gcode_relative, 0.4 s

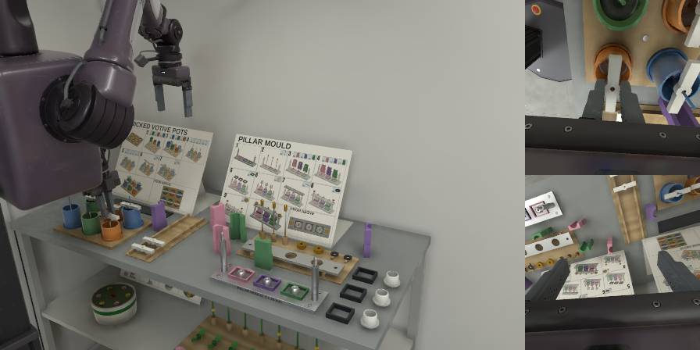R 472 85 421, 0 0 -100, 0 100 0, 110. L 327 279 99, 2 -12 -99, 98 20 0, 18. Base. Camera -325 -970 729, 69 63 -37, 67 -75 -3

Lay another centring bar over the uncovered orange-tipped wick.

T2 G91 G1 X-0.1 Y0.1 Z-23.0 A0.0 B0.0 C0.0 S12.1
